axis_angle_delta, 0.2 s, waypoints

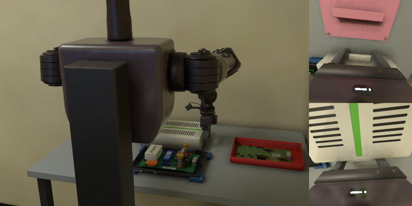R 622 -169 862, -1 0 -100, 100 -1 -1, 83. L 626 139 863, 0 0 -100, 100 -1 0, 85. Base. Camera -855 -374 1503, 91 28 -30, 28 -96 -3

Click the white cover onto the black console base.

right position: -0.1 0.0 0.0; rotation: -0.59 0.27 -0.76 0.1; gripper: 5.0
left position: -0.1 0.0 0.0; rotation: -0.87 0.42 -0.28 0.4; gripper: 5.0
base: 0.0 0.0 0.0
